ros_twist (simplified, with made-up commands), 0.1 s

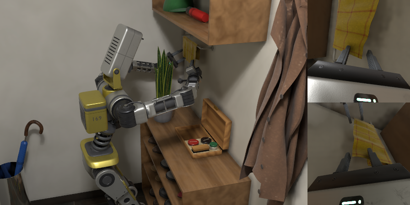R 617 188 406, 50 82 28, -57 7 82, 52. L 642 401 418, 73 -45 52, 56 -6 -83, 50. Base. Camera -353 -1560 1054, 34 85 -41, 93 -37 -1

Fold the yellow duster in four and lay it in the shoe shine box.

right_twist: {linear: {x: 0.001, y: 0.004, z: 0.003}, angular: {x: 0.00, y: 0.00, z: 0.00}}
right_gripper: {position: 0.052}
left_twist: {linear: {x: 0.003, y: -0.006, z: 0.002}, angular: {x: 0.00, y: 0.00, z: 0.00}}
left_gripper: {position: 0.050}
cmd_vel: {linear: {x: 0.000, y: 0.000}, angular: {z: 0.00}}
